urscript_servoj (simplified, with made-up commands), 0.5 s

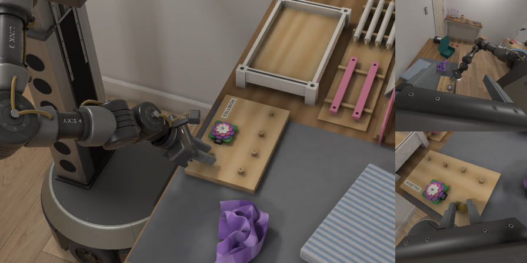R joints 54 64 -97 116 -12 -25 -108, 472 -278 841, 51 43 -75, 64 -77 0, 27. L joints 100 28 -47 105 -66 26 -81, 453 -2 1402, -4 -89 -45, -100 6 -2, 110. Torso joints 791. Camera 888 -1158 1994, -30 60 -74, 92 39 -5
right: servoj([0.9502, 1.1230, -1.6925, 2.0280, -0.2145, -0.4324, -1.8861])
right: rq_move(191)
left: servoj([1.7489, 0.4802, -0.8242, 1.8320, -1.1482, 0.4530, -1.4137])
left: rq_move(0)
set_torso([0.791])

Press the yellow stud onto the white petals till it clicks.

right: servoj([0.9424, 1.1193, -1.6923, 2.0254, -0.2047, -0.4407, -1.8865])
right: rq_move(254)
